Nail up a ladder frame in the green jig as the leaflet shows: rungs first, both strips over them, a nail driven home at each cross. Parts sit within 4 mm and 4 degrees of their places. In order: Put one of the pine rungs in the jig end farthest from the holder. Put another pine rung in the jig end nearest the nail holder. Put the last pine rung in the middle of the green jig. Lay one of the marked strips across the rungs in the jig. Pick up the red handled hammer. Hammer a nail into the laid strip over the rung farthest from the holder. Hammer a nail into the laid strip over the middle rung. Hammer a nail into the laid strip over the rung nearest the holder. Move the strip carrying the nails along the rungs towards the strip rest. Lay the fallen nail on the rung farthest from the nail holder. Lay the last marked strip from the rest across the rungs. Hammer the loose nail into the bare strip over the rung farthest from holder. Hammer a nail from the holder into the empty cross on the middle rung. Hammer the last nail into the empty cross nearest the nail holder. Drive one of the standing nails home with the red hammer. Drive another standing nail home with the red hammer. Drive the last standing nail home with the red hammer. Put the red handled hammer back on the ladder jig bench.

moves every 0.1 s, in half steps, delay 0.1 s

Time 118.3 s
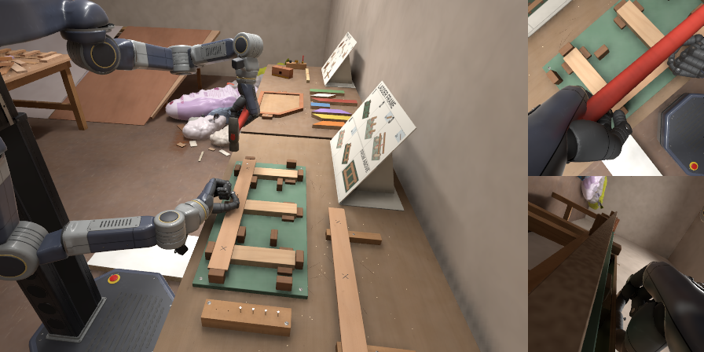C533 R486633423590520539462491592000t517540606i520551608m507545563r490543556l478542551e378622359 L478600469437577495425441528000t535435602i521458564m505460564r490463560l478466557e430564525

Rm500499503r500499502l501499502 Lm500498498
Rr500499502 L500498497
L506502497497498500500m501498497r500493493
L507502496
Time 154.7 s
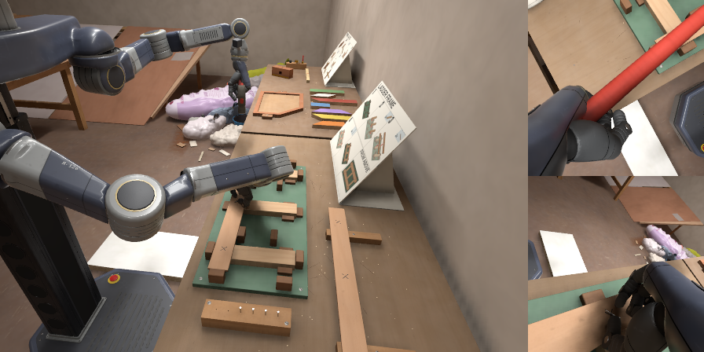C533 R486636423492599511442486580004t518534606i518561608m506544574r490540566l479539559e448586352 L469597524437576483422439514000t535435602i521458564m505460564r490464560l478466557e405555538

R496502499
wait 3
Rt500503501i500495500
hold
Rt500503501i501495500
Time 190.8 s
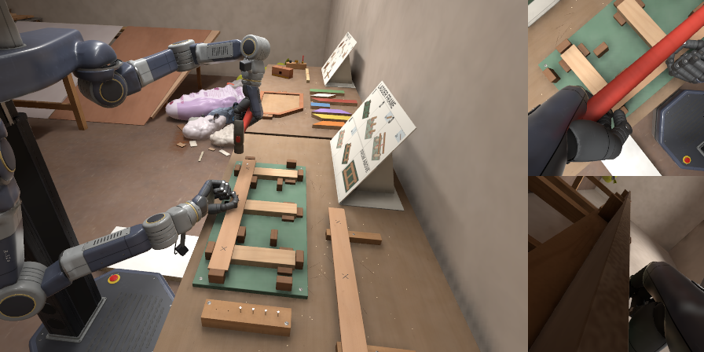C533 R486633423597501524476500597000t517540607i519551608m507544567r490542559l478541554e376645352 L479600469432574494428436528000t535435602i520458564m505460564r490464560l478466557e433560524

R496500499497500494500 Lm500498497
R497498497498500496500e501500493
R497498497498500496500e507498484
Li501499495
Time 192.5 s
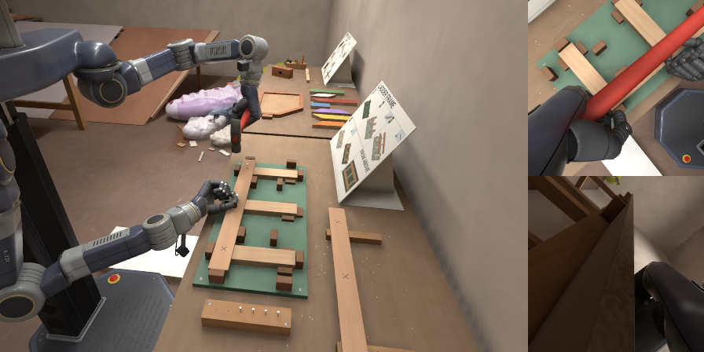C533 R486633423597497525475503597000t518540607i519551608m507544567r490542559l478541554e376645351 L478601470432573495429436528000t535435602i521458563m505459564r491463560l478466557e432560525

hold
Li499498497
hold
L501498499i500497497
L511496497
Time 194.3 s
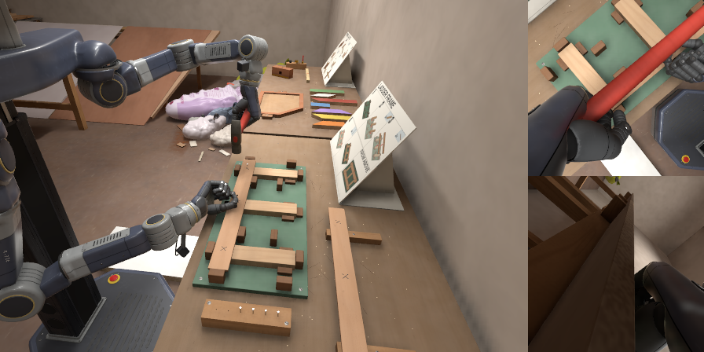C533 R486633423597497524476504597000t518540607i519551608m507544567r490542559l478541554e376645351 L478600469432573494428436528000t534435602i520458564m505459564r490463560l478466557e432560525

hold
hold
L500622489538500495500i500498497m501499496e525514482
L500740483579500493500l500493489e569534445
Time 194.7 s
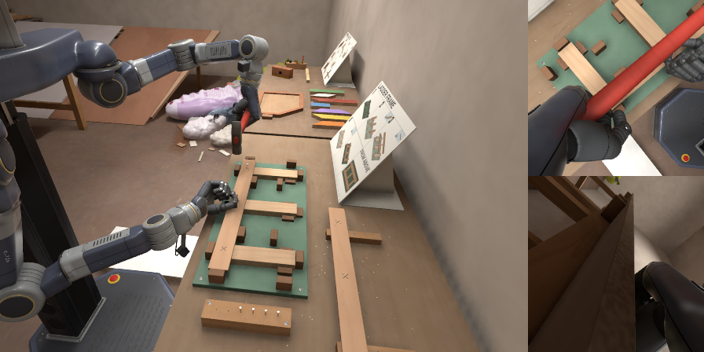C533 R486633423597497524476503597000t518540607i519551608m507544567r490542559l478541554e376645351 L478600469432573495429435527000t534435602i521458564m505459564r490463560l478466557e432560525

L496614490537502496500m500499497r499493493e532518475
L499372504456502500500e458482535
L492298517435502501500e439470547
L492374509456502500500
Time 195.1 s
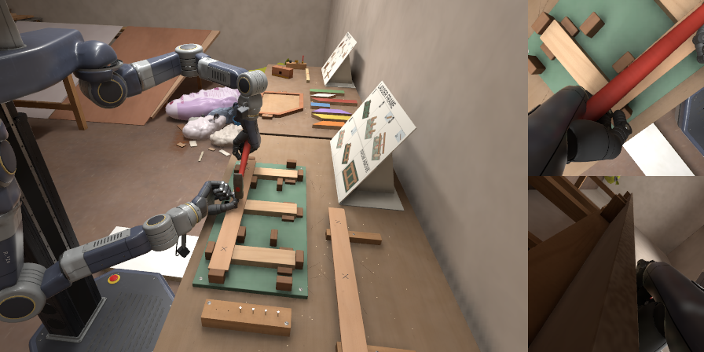C533 R487633423597497525475503597000t518540607i519551608m507544567r490542559l478541554e376645351 L479616468432573507428432515000t534435602i521457564m506460564r490463560l478466557e436562522

L497464500
Rm500500499 Lm500498498
Rr499500499 Ll500493490
Rl500500499
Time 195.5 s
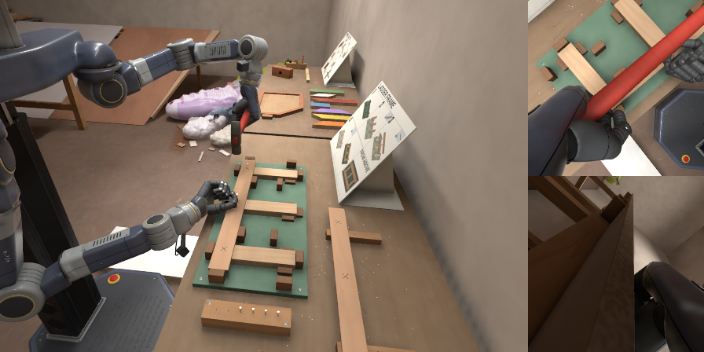C533 R486633423597497525475503597000t518540607i519551608m507544567r490542559l478541554e376645351 L478601469432573495429436528000t534435602i521458564m506460564r490464560l478466557e432559525

hold
Rl501500500 Li500499496
Rr500500501 Lm499498498
L497496497i499499496
Rm499500501 L490494499494502500500
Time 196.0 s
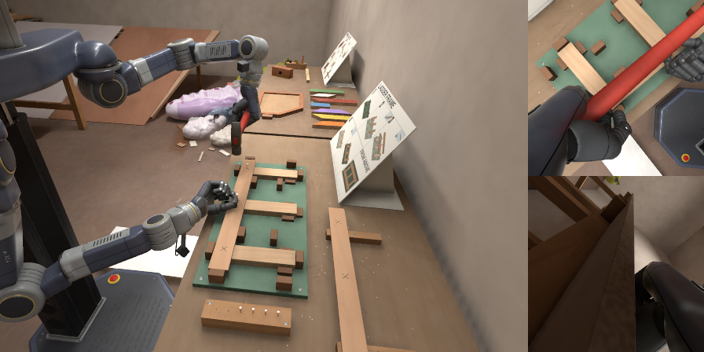C533 R486633423597497525476504597000t518540607i519551608m507544566r490542559l479541553e376645351 L478601469432573495429435527000t534435602i521458564m506460564r490463560l478466557e432559525

Rt501505497 L487494499493502499500
L490494499i500499496
Lm500498498l499493491
hold
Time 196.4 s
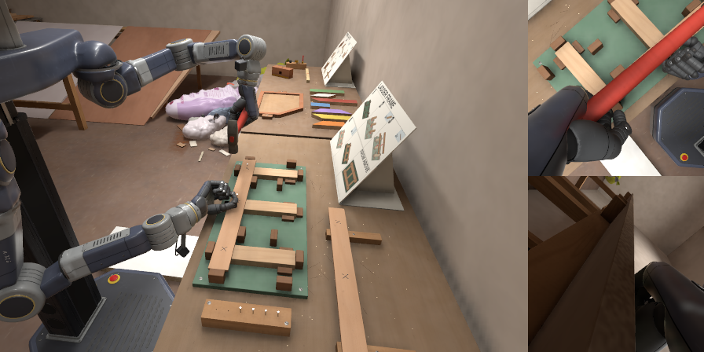C533 R486633423597497525476504597000t518540607i519551608m506544567r490542559l479541554e376645351 L476600469432573495429436529000t534435602i520458564m505460564r490463560l478466557e431560526

hold
L500622489538498498500e529516481
L500740483578498494500e574540446
Re503498497 L496614490535502498500i501498496r500493493l500493490e535520475
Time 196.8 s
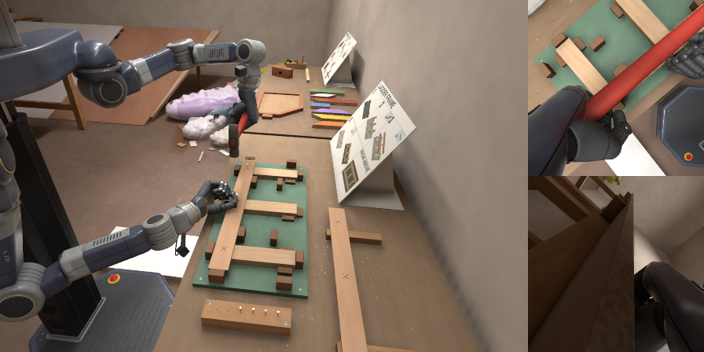C533 R486633423597497525476504597000t518540607i519551608m506544567r490542559l479541554e376645351 L476610469432574502428433520000t534435602i520458563m505460564r490463560l478466558e433561524

L499374504456500500500e457482534
L495296517434500500500m501498497e440474545
L495372509456502500500e468486522
Rt499505497i501495497 L499466501484502502500e493498504
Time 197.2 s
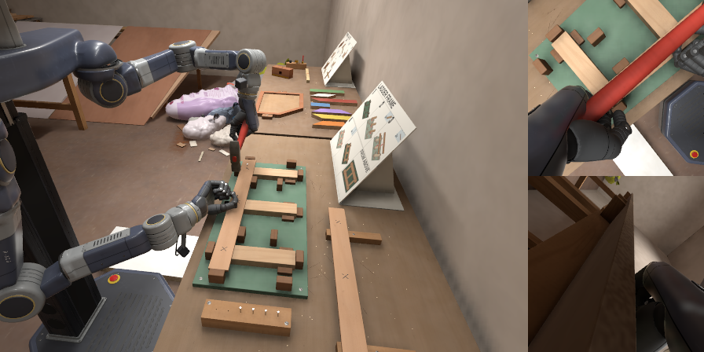C533 R486633423597497525476504597000t519540607i519550608m506544567r490542559l479541554e376645351 L476604469432573497428435525000t534435602i521458563m505459564r491463560l478466557e432560525

Rt499504498i501496497m500500498r500500499l500500499
hold
Rr500501498 L496494499r499493492
L496514499504498498500i500498497
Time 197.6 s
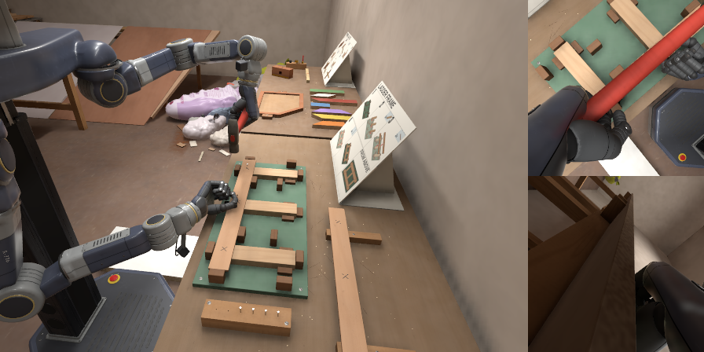C533 R486633423597497525475503597000t518540607i519550608m506544566r490542559l478541553e376645351 L476600469431572494429435529000t534435602i521458563m506459564r491463560l478466557e431559525

Rr500501500 L498618493540498499500m500499497
Rm500500501r500499501l500500501 L498720487575498500500e574534443
Rt500504498 L496598493534500502500e535512472
L497364506455502504500i500498497e457476534
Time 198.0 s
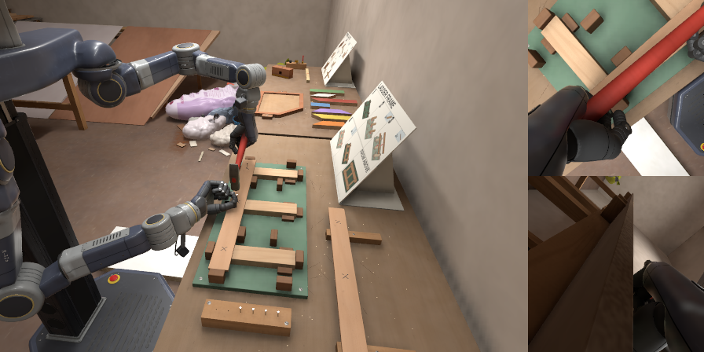C533 R486633423597497524476504597000t518540607i519551608m506544565r490542558l478541553e376645351 L476625469431571515429429507000t534435602i521458563m506460564r490464560l478466558e439563519

Rm500500501r500500501 L495366514458500501500m499498498
L494570497522502494500e521512484
L500666489554500496500e556532456
Rl501500500 L503484494493502502500m500499498e494496503
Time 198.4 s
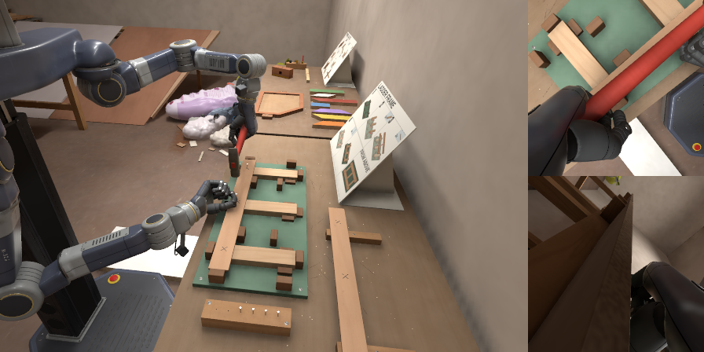C533 R485632423597497525475504597000t518540607i519551608m506544567r490542559l478541554e376644351 L475619469431571510430430512000t534435602i521458563m505460564r490463560l478466558e436561521

Ri501494497 L500304511435500504500e439468547
L492326514445500500500e454476534
Rt500505497 L492430506476502499500i500499497e483494512
Ri501494496m500500499r500500499l500500499
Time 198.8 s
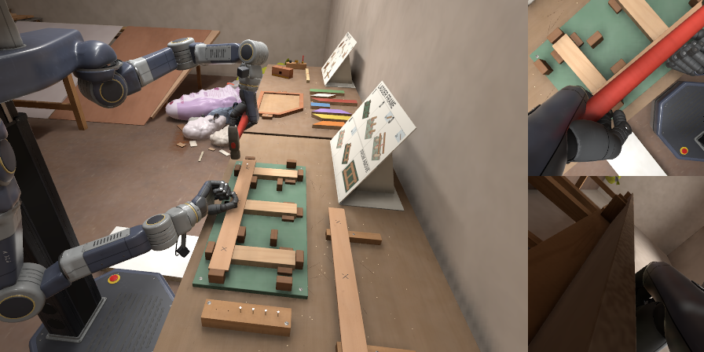C533 R486633423597497525476504597000t518540607i519551608m506544567r490542560l479541554e376645351 L475601469430571496431433526000t534435602i521458564m505459564r490463560l478466558e432559525

Rt500506496m500500498r500501498
Rt501507496i502493496m500500497l500501498
Rm500501498r500501498
Rm500501498r500501498 Li500499496
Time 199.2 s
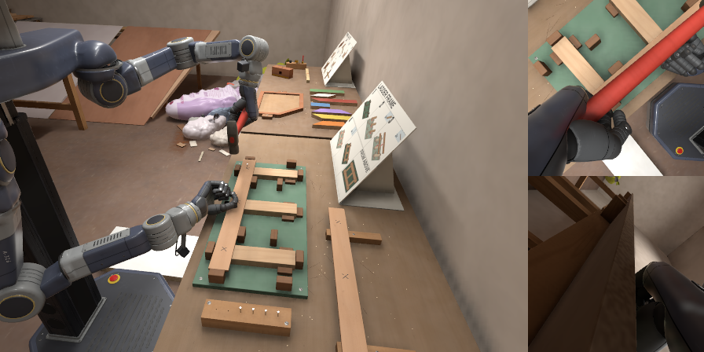C533 R486632423597497525476503597000t518540607i520551608m506544565r490542558l478541552e376645351 L476600469429570495432432528000t534435602i521458564m505459564r490463560l478466558e432558525

Rt499503498i497496497m500500501r500500499
Rt500502500i496500499r500499501l501499501
Rt501503500i498500498m500499504r500499503l501499503 L503498497496500499500
Rt502505498i501496496m500499502 Li500500496m501500497
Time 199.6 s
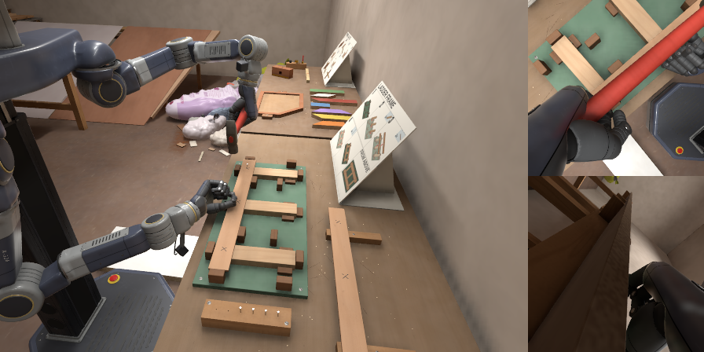C533 R486633423597498524476503597000t516542605i519550609m506545564r490542557l478541552e376645351 L475600469429570495432432528000t534435602i521458564m505459564r490463560l478466558e432558524

Rt502503499i502494496m500500501r500500501l500500501
hold
Ri500496497
Rt501503499i499494496
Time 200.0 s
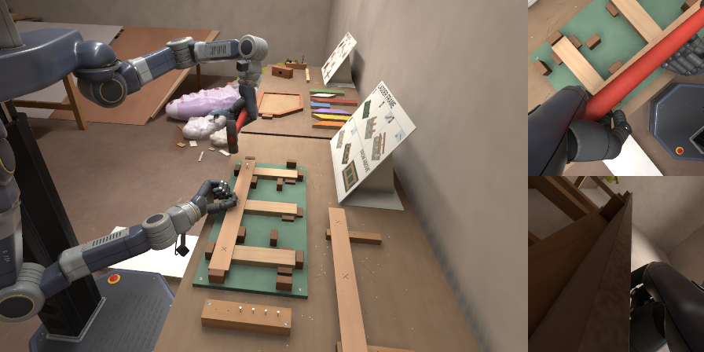C533 R486632423597497524476503597000t517543605i522550609m506544566r490542559l478541554e376645351 L475600469429570495432433528000t534435602i521458564m506460564r490463560l478466558e432558525

Lm500499498
Rt501505498i501492495m500500498r500501498l500501498
Ri501492494 Li500499497
R497498500499500504500m500501498r500501498l500501498 L496494513496498499500m499499498
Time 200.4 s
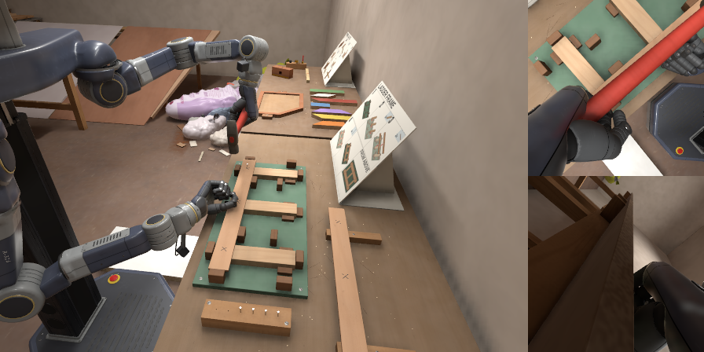C533 R486633423597497525476503597000t517543605i520551609m506544566r490542559l478541553e376645351 L475600469429570495432432528000t534435602i521458564m506460564r490463560l478466558e432558525

R496488499499502513500m500501498r499500498 L492492537494496500500
R494482500500502517500 L489492564496494502500e462500525
R494476500500502520500 L485490585496492502500e453488527
R494474500500502520500 L481486598494492503500e450492527
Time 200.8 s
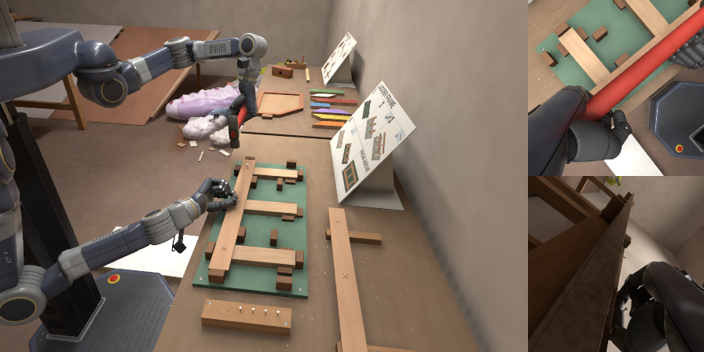C533 R486631423597506524476501597000t517543605i520551609m506545563r490543556l478542551e378644349 L474599477428569493432432526000t534435602i521458564m505460564r490463560l478466558e427558528

R496476499500502520500 L481486601494492503500m500498498e457500522
R496478499501504523500 L482488599497490503500e464502518
R496480499501504525500t502504498i501494496 L482488599497490503500l499494490e465492514
R497484497499502527500t502502499i501496497m500499501r500500501l501499501 L482488597497492503500e473486508
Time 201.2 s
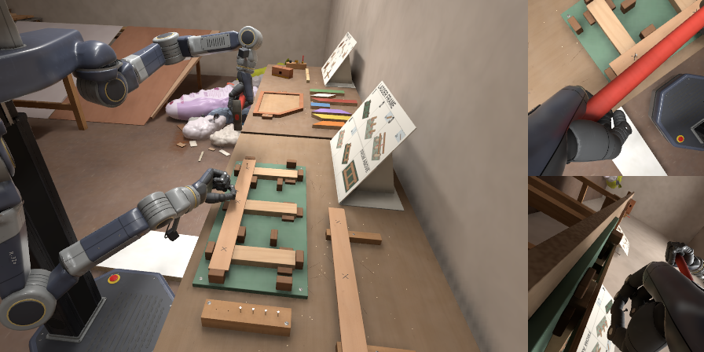C533 R485627423595521522478498598000t516543605i520549608m506545563r489543556l478542551e385644346 L471597500427567487432430521000t534435602i521458564m505460564r490463560l478466558e417557533

R497490497501504531500i501496497m500499503r500500502l501499502 L482488591497492503500e482492505
R498492496501504534500r500499502 L486488575496494502500e493506504
R500494497501504534500t501504499 L489490555496496502500e500512503
R500498497501504534500t502505498i500495496 L492494531m501499498r499494491
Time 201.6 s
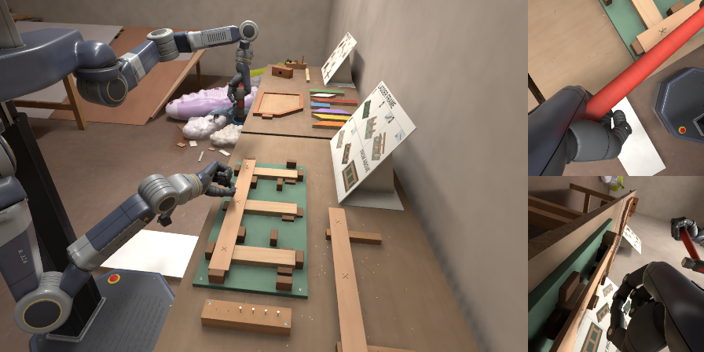C533 R485625423588543519482493598000t517542605i521549608m506544565r490542558l478541553e397640343 L468595520426565482433428517000t534435602i521458564m505460564r490463560l478466557e413555534

R500498497501504534500i500494496m500500499r500501499l500500499 L496496510l500493489
R498496496499504535500t502506497i500493495m500500498r500501498
R500496497499504535500i500493495m500501498l500501499 Lm500499498
R501496496501504534500m500501498l500501499
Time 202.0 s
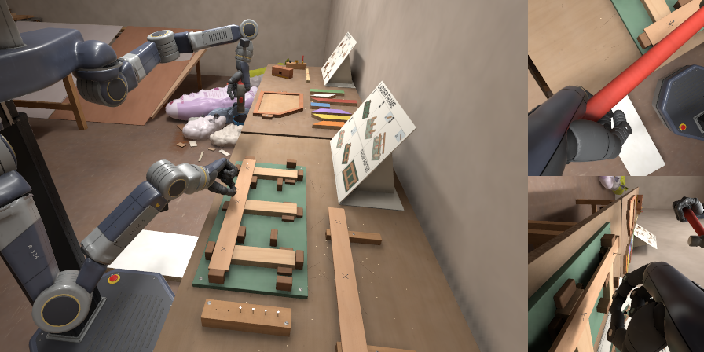C533 R485626422574565517487489599000t516542606i521550608m506544565r490542557l478541552e409635341 L467595524425564482433427517000t534435602i521458564m506460564r490463560l478466557e413555535

R501498496501504534500 Li500499496
R501498499499504535500t502505497r500501499
R501498499499504535500i499494496 Lr499493492l500493490
R501498496501504534500
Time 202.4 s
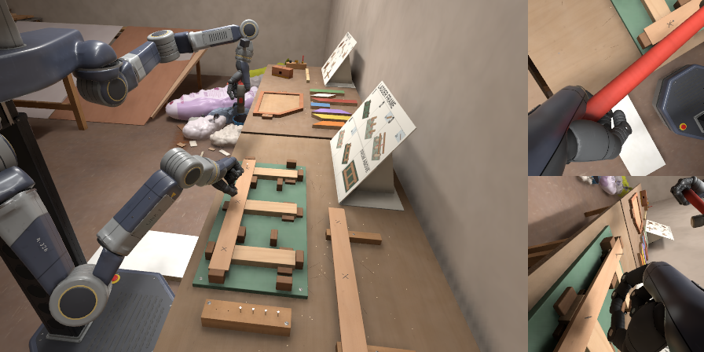C533 R485626422555582515494486599000t516542606i522550608m506545563r490543556l478542551e419629340 L467595524425564482434427517000t534435602i521458564m506460564r490463560l478466557e413555534

R501498496501506534500t501500499i499501499 Lm499499498
R503498497499504533500t501498500i499503500m500499503r500499502l501499502
R501502499499504533500t501499500m500499505r500498504l501498503
R500508497501504528500t501500499
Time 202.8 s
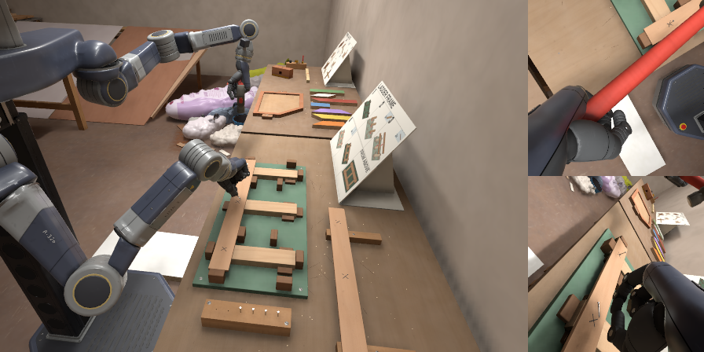C533 R485627422532594514501485599000t516541605i521551607m506545564r490543557l478542552e427623342 L467595524425564482434427517000t534435602i521458564m505460564r490463560l478466557e413555534

R500514497502502524500i500499499
R503518497501502523500t501503498i500497498
R503520497499502521500t502505498i501495497m500500498r500500499l500501499 Lm500499498
R501520499499502518500t501500500i500499500m500500497r500501497l501501498 Lr500493492
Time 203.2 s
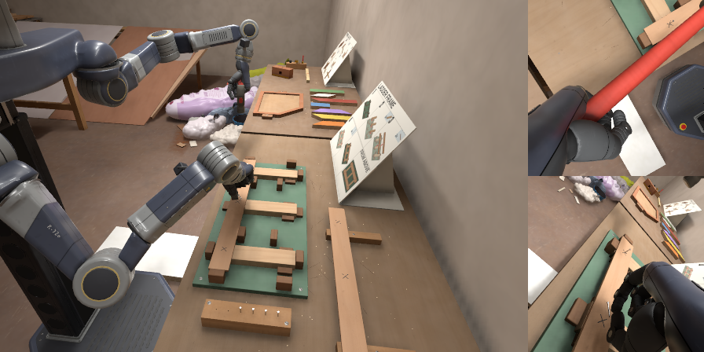C533 R485630421513598514506485599000t516541605i521552607m506544568r490541560l478540554e430621344 L467595524425564482434427517000t534435602i521458564m505460564r490463560l478466557e413555535

R499520499500502514500m500500499r500501499l501501499
R499518499500502508500i499500500m500500501r500500501l501500501
R499516499 Lm501499498
R499512499m500500501 Ll499493490
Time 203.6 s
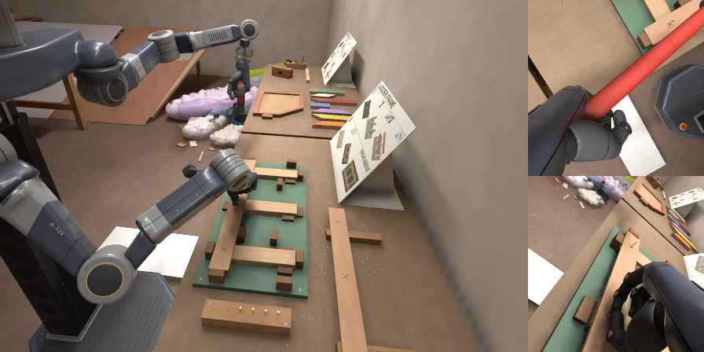C533 R485635421501599513509487599000t516540605i521552607m506544566r490542559l479541553e431620345 L467595524425564482434427517000t534435602i521458564m505460564r490463560l478466557e413555535

R497506497m500500501
Rt501501500
Rr500499501l500500501
Rt501502500i500499499 Li500500496l500493490
Lm499499498
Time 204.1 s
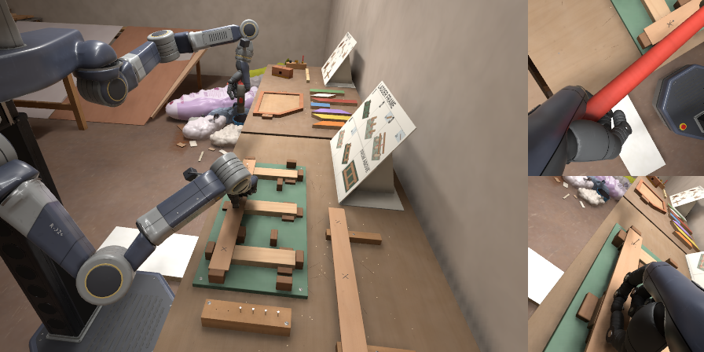C533 R485636421501599513510487599000t517540605i521552607m506544567r490541560l479540555e430621345 L467595524425564482434427517000t534435602i521458564m506460564r490463560l478466557e413555535

Lr499493492
R499498499
hold
R499498499
R499498499
hold
Li500499497
R499496499t500499500i499501500m500499502r500500501l500499501 Lm500499497
R499494499t500494501i499506501m500499505r500500502l500500502
R497494497t500491501i499509501m500500506r500501504l500500502
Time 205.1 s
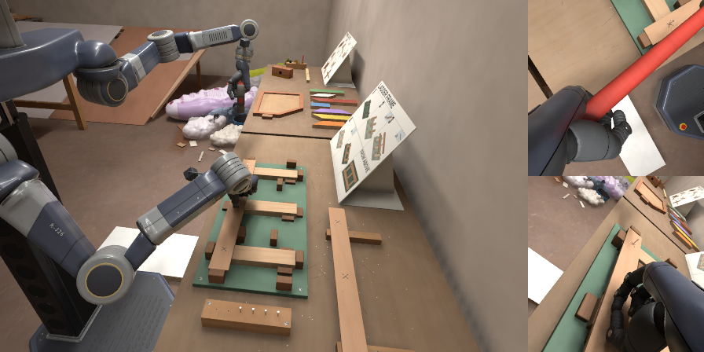C533 R485636421502599513510487599000t517541605i520552607m506544568r490541561l478540555e430621345 L467595524425564482434427517000t534435602i521458564m505460564r490463560l478466557e413555535

R496492499t500493501i499508501l500500502 Lm501499498
R499490499i499504500r500500502l500500502
R499490499r500499501
Rr500499501l501500501 Lm500499498
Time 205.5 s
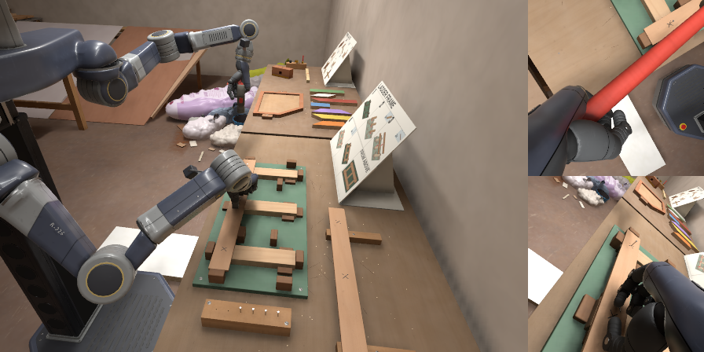C533 R485635421502599513510487599005t517532606i519562608m506544574r490542565l478540558e431620345 L467595524425564482434427517000t534435602i521458564m506460564r490463560l478466557e413555535

Rt501501500l501499501
Ri499499500
Ll499493491
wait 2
R497498500500510500500
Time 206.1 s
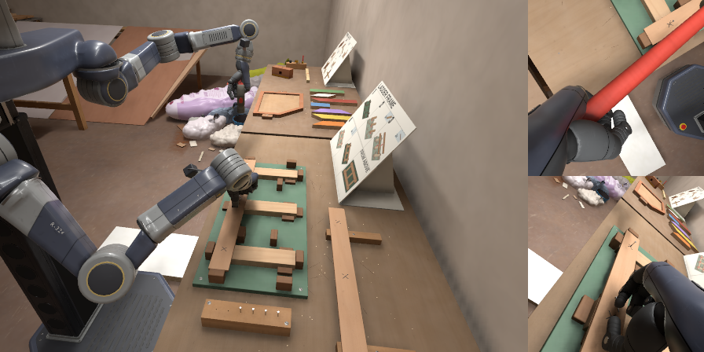C533 R485634421501599513510487599004t518533606i518561608m506544574r490540566l479539559e431620345 L467595524425564482434427517000t534435602i521458564m506460564r490463560l478466558e413555535

R499498501500520500500 Li500499496m499499498
R499498501501524499500 Ll500493490
R500498503501528499500
R500500503500530500500e490510496
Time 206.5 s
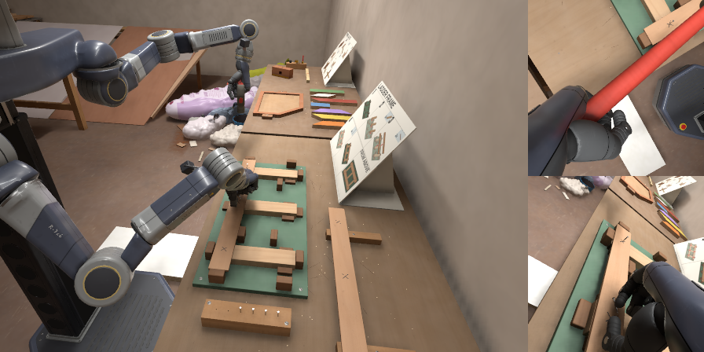C533 R486634422504599513524486596004t518533606i518561608m506544574r490540566l479539559e429622345 L467595524425564482434427517000t534435602i521458564m505460564r490463560l478466558e413555535

R500500503500530500500 Lr499494491
R500498503501530499500
R499498504500530500500
R499498504500530500500 Lm500499498
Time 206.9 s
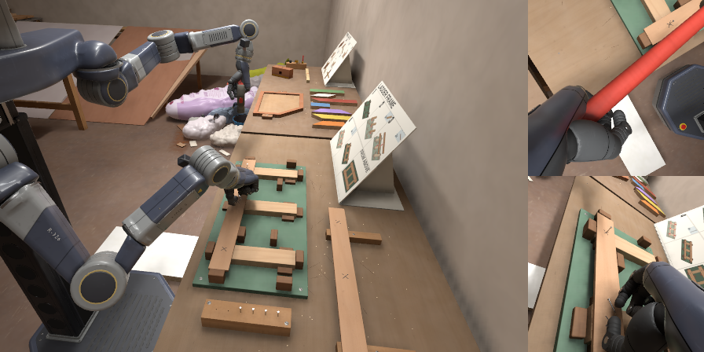C533 R486634423507599512546486588004t518533606i518561608m506544574r490540566l479539559e426625345 L467595524425564482434427517000t534435602i521458564m505460564r490463560l478466558e413555534

R499498504500528500500
R499500504500528500500
R500500503501530499500 Lm501498498
R500498503501530499500
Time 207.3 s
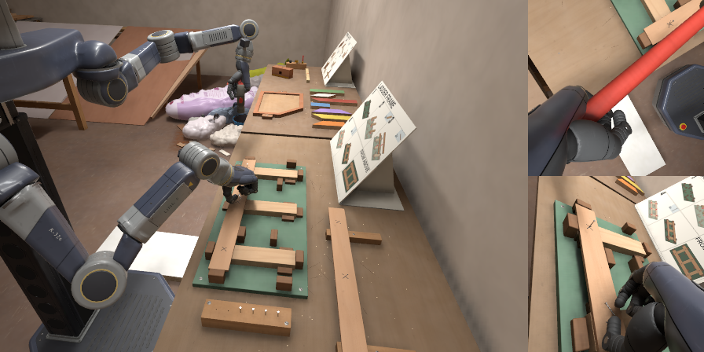C533 R487634424509599511564486575004t518533606i518561608m506544574r490540566l479539559e425627347 L467595524425564482434427517000t534435602i521458564m505460564r490463560l478466558e413555534

R500498503500530500500
R499500504499530499500 Lm500499498
R499500504499528499500
R499498504500526500500 Lr500493492
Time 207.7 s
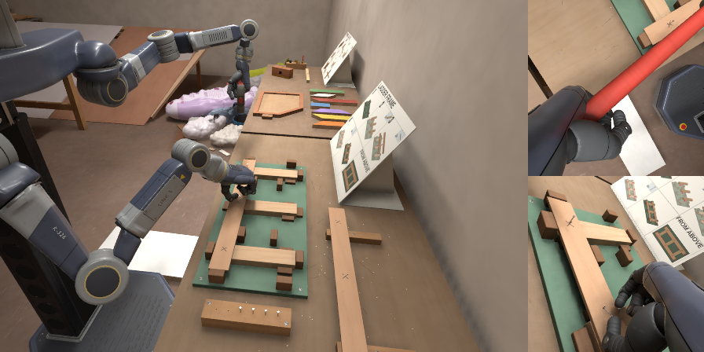C533 R487634425511599508580486558004t518533606i518561608m506544574r490540566l479539559e423629350 L467595524425564482434427517000t534435602i521458564m506460564r490463560l478466558e413555534

R500500503500522500500
R500506500500514500500 Ll499494490
R499512499
R497508497
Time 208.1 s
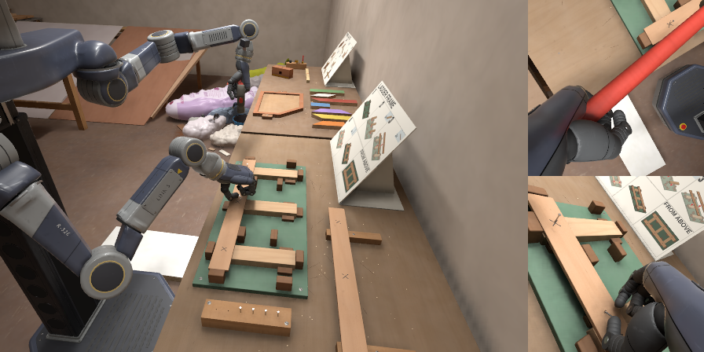C533 R488635426512599507587486547004t518533606i518561608m506544574r490540566l479539559e423629353 L467595524425564482434427517000t534435602i521458564m506460564r490463560l478466557e413555534

R497502497
Ll500493490
Lm499499498
hold
R499500499 Lr499493492
R499502499 Lm500499498
hold
R499504499
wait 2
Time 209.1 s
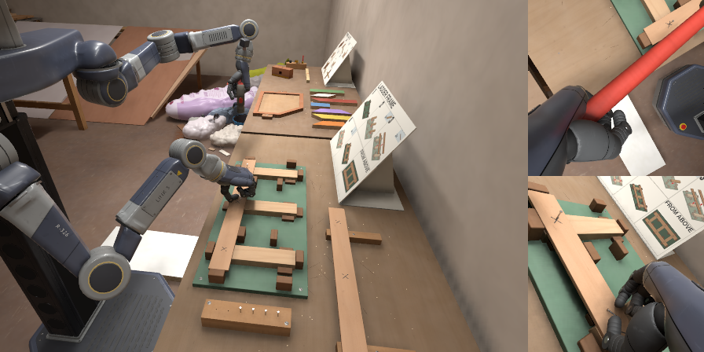C533 R488636426512599507587486547004t518534606i518561608m506544574r490540566l479539559e423630353 L467595524425564482434427517000t534435602i521458564m505460564r490463560l478466557e413555534

Rt500502501i501495500 Li501500496
Rt500503501
R499502499t500503501i501494500
Rt500502501i500495500
Rt500502501i500495500 Li500499497
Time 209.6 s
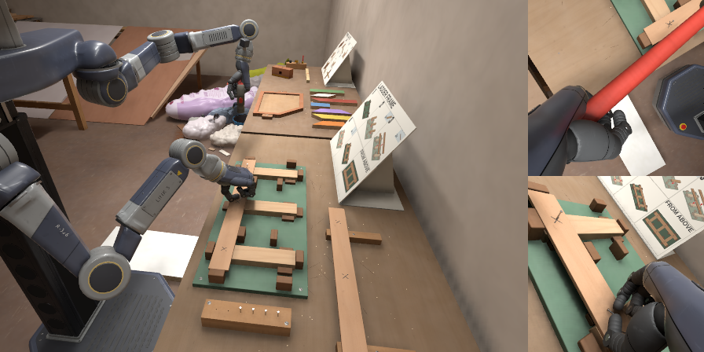C533 R488636426512599507587486547000t517536606i519556608m506544574r490540566l479539559e423630353 L467595524425564482434427517000t534435602i521458563m505460564r490463560l478466557e413555534

Ri500497499 Lm501499498
Rt500502500
Rt500503500 Li499499497
Rt500504501
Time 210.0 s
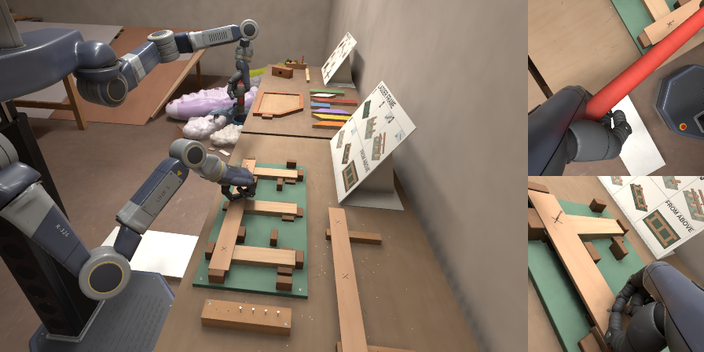C533 R488636426512599507587486547000t517539606i519552608m506544574r490540566l479539559e423630353 L467595524425564482434427517000t534435602i521458564m506460564r490463560l478466557e413555534

Rt500499500 Lm500499498
Rt501501499i501496498m500500499r500500499l500500499
Rt501502498i501495497m500500497r500500497l500500497 Lr499494491
R499502499 Lm499499498
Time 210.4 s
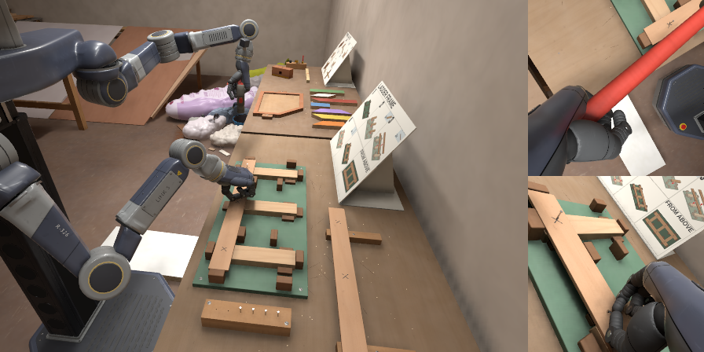C533 R488636426512599507587486547000t517540606i519552608m506544574r490540566l479539559e423630353 L467595524425564482434427517000t534435602i520458564m506460564r490463560l478466557e413555534

Rm500500497r500500497l501500497
Rm500500497r500500497
R499502499m500500497l501501498
Rm500500497r500500497l500500498 Li500499497
Rm500500497l500501498
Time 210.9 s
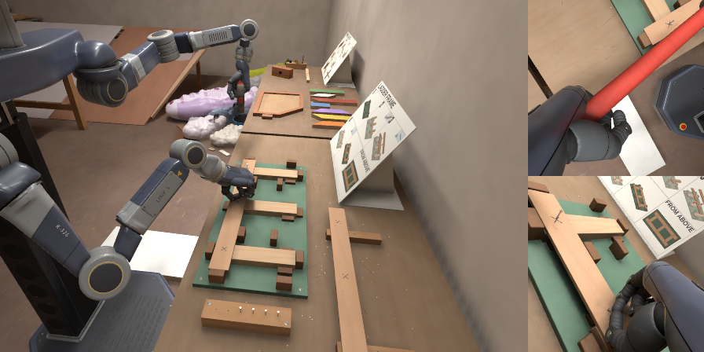C533 R488637426512599507587486547000t518540605i519551607m507544569r490540561l479540555e423630353 L467595524425564482434427517000t534435602i520458564m505460564r490463560l478466557e413555534

Rm500500497r500501498
Rl500501499 Li501499496
Rl500501499 Lm501499497
R497502497500502500500r499501499
R497500497500508500500
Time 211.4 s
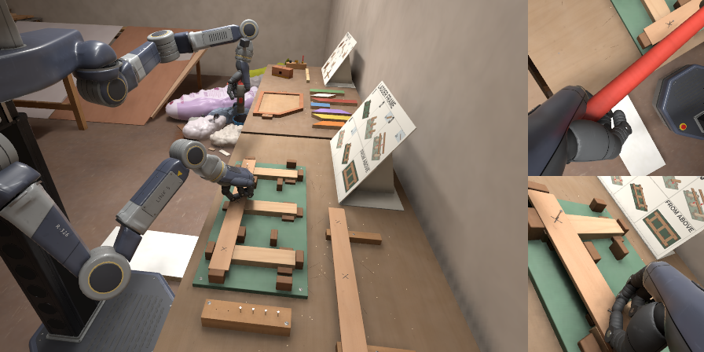C533 R488637426512599507587486547000t518540605i519551607m507544565r490541558l479541553e423630353 L467595524425564482434427517000t534435602i521458564m505460564r490463560l478466557e413555534

R497498497500512500500 Lm500499498r500493492
R497496497500514500500 Li500499497
R497494497501516499500
R496494499501516499500t500501500i500498499m500500501r500500501l500499501
